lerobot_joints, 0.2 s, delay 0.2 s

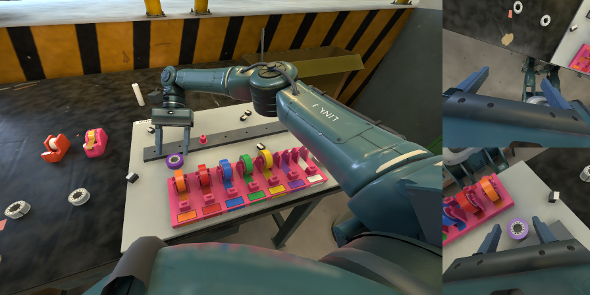R joints 92 6 -109 43 144 -102 60, 478 -26 65, -64 29 -71, 42 91 0, 67. L joints 12 127 19 114 -43 100 -150, 289 337 312, 0 0 -100, 0 -100 0, 110. Torso joints 268. Base. Head -22 45. Camera 105 -30 419, 66 -26 -70, -37 -93 0
{"right_j1.pos": 91.7, "right_j2.pos": 6.1, "right_j3.pos": -108.6, "right_j4.pos": 43.3, "right_j5.pos": 143.5, "right_j6.pos": -102.0, "right_j7.pos": 60.4, "right_grip.pos": 60, "left_j1.pos": 11.6, "left_j2.pos": 126.8, "left_j3.pos": 19.1, "left_j4.pos": 113.6, "left_j5.pos": -43.4, "left_j6.pos": 100.0, "left_j7.pos": -149.5, "left_grip.pos": 100, "t1.pos": 267.7, "forward.pos": 0.0, "left.pos": 0.0, "turn_left.pos": 0.0, "pan.pos": -21.8, "tilt.pos": 44.6}

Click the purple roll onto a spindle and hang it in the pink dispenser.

{"right_j1.pos": 90.7, "right_j2.pos": 6.7, "right_j3.pos": -108.5, "right_j4.pos": 44.7, "right_j5.pos": 142.8, "right_j6.pos": -100.4, "right_j7.pos": 60.3, "right_grip.pos": 60, "left_j1.pos": 11.6, "left_j2.pos": 126.8, "left_j3.pos": 19.1, "left_j4.pos": 113.6, "left_j5.pos": -43.3, "left_j6.pos": 100.0, "left_j7.pos": -149.5, "left_grip.pos": 100, "t1.pos": 267.7, "forward.pos": -0.1, "left.pos": -0.1, "turn_left.pos": 0.0, "pan.pos": -21.8, "tilt.pos": 44.6}
